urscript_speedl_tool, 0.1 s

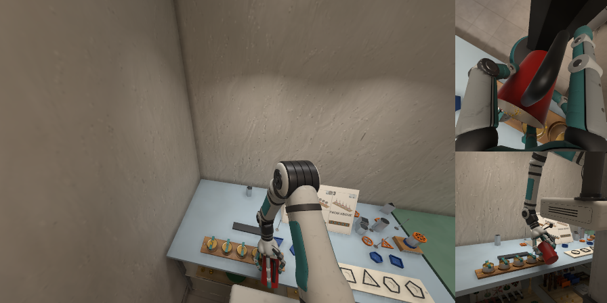R 212 911 267, 11 82 -56, -81 40 43, 76, tips 0 -46 146, 99 -33 140, 25 38 146, -27 39 146, -89 -29 145. Base. Camera 1854, 0 59 81, 100 0 0

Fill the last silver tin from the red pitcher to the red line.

speedl(in_tool([-0.027, 0.009, 0.048, 0.00, 0.00, 0.00]), a=5)
rq_move(155)
set_thumb([0.000, 0.000, 0.000])
set_index([0.000, 0.000, 0.000])
set_middle([0.000, 0.000, 0.000])
set_ring([0.000, 0.000, 0.000])
set_little([0.000, 0.000, 0.000])
set_base([0.000, 0.000, 0.00])
